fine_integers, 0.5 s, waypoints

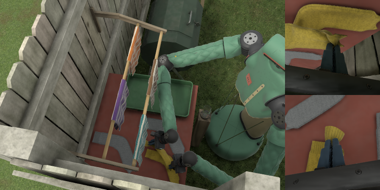R 823 111 94, 63 -15 -77, -24 -97 0, 3. L 737 290 95, 50 -6 -87, 12 99 0, 3. Base. Camera 842 547 1820, -3 -41 -91, -97 24 -8
82276,11102,9382,28550,-3432,10412,299,73664,29009,9533,1535,26149,-417,286,0,0,0

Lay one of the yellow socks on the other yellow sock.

78931,15644,9512,28571,-3430,10372,55,70095,34107,9611,1530,26158,-435,21,34,-23,8
